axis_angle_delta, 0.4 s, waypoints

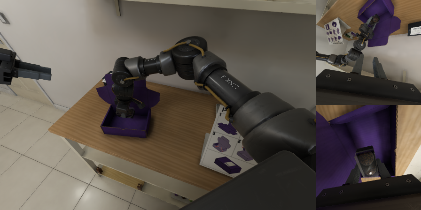R 639 -74 119, 28 7 -96, -82 53 -20, 45. L 619 138 420, 8 -84 -53, 100 9 0, 28. Base. Head -24 46. Camera 124 -32 672, 64 -28 -72, -40 -91 0

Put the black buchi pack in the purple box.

right position: 2.7 3.4 -0.2; rotation: -0.32 -0.26 0.91 2.7; gripper: 4.2
left position: 0.0 0.0 0.0
base: 0.0 0.0 0.0
head: 0.2 0.0
